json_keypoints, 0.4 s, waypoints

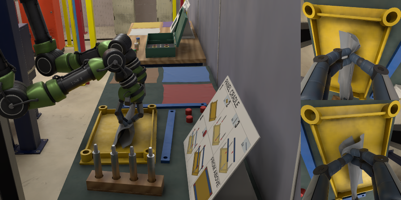R 500 -86 107, -17 0 -99, -98 -3 17, 0, tips 0 -5 142, 12 7 144, -12 6 144. L 494 102 107, -17 0 -98, 98 3 -17, 0, tips 0 6 142, 12 -8 144, -12 -5 144. Base. Camera 667 -1168 668, -7 91 -40, 100 6 -4
{"right": {"points": [520.1, -85.9, 225.1, 509.4, -85.8, 105.1, 489.7, -86.5, 108.5], "thumb": [0.0, -4.9, 141.6], "index": [11.5, 6.7, 143.7], "middle": [-11.5, 6.0, 143.7]}, "left": {"points": [514.4, 102.8, 225.1, 503.4, 102.6, 105.2, 483.7, 102.0, 108.6], "thumb": [0.0, 5.7, 142.2], "index": [11.5, -7.6, 144.5], "middle": [-11.5, -4.5, 143.9]}, "base": [0.0, 0.0, 0.000]}

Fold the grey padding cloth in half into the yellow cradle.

{"right": {"points": [467.2, -88.9, 257.2, 465.9, -88.9, 136.8, 446.0, -89.5, 138.7], "thumb": [0.0, 10.5, 132.7], "index": [11.5, -5.2, 138.8], "middle": [-11.5, -6.3, 137.9]}, "left": {"points": [462.6, 101.8, 257.1, 460.5, 102.2, 136.7, 440.6, 101.6, 138.7], "thumb": [0.0, -10.8, 133.0], "index": [11.5, 6.2, 138.1], "middle": [-11.5, 7.2, 138.1]}}
